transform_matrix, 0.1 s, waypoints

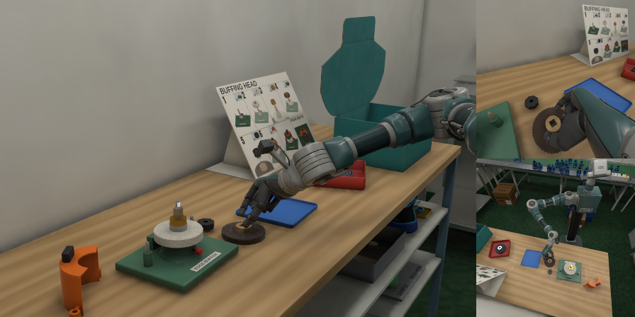R 571 -323 48, 48 30 -82, 52 -85 -1, 29, tips 15 16 124, 15 77 125, 7 43 74, -10 40 66, -21 39 59. Base. Camera 160 743 538, 36 -89 -29, -93 -38 1
matrix: 0.706 0.522 0.479 0.571 0.425 -0.853 0.303 -0.323 0.566 -0.010 -0.824 0.048; gripper: 0.029; thumb: 0.015 0.016 0.124; index: 0.015 0.077 0.125; middle: 0.007 0.043 0.074; ring: -0.010 0.040 0.066; little: -0.021 0.039 0.059
base: 0.000 0.000 0.000

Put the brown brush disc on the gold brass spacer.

matrix: 0.700 0.532 0.477 0.571 0.432 -0.846 0.311 -0.323 0.569 -0.012 -0.822 0.030; ring: -0.010 0.041 0.066; little: -0.021 0.039 0.058
